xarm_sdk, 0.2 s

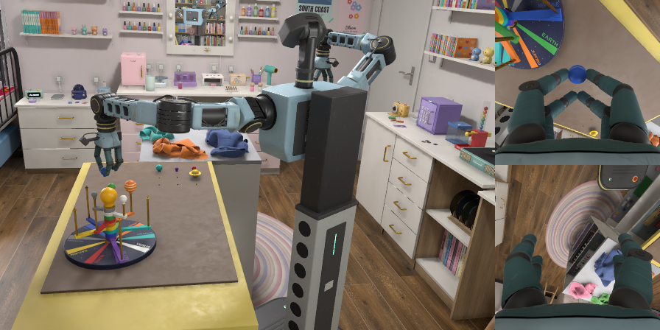R 354 -442 371, 0 0 -100, 0 100 0, 112, tips 19 -66 131, 19 66 131, -19 66 131, -19 -66 131. L 355 585 184, 0 -1 -100, 100 6 0, 20, tips 18 18 131, 19 -19 131, -19 -7 128, -19 7 128. Base. Camera -1008 1180 766, 70 -62 -36, -65 -76 5
right.set_servo_cartesian([353.9, -442.1, 371.2, -179.9, 0.1, 180.0])
right.set_gripper_position(850)
right.move_thumb(18.6, -65.9, 131.2)
right.move_index(18.6, 65.7, 131.2)
right.move_middle(-18.6, 65.7, 131.2)
right.move_ring(-18.6, -65.7, 131.2)
left.set_servo_cartesian([354.5, 585.4, 184.5, 180.0, 0.7, 93.4])
left.set_gripper_position(154)
left.move_thumb(18.4, 17.9, 131.1)
left.move_index(18.6, -18.5, 131.4)
left.move_middle(-18.6, -7.5, 127.6)
left.move_ring(-18.6, 7.4, 127.7)
base.move(0.0, 0.0, 0.0)

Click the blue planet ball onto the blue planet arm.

right.set_servo_cartesian([354.0, -442.1, 371.1, -179.9, 0.1, 180.0])
left.set_servo_cartesian([326.4, 643.3, 198.7, 180.0, 0.1, 111.9])
left.set_gripper_position(39)
left.move_thumb(18.4, 9.8, 128.8)
left.move_index(18.6, -5.2, 127.3)
left.move_middle(-18.6, -6.6, 127.4)
left.move_ring(-18.6, 6.3, 127.4)
base.move(0.1, 0.0, 0.0)
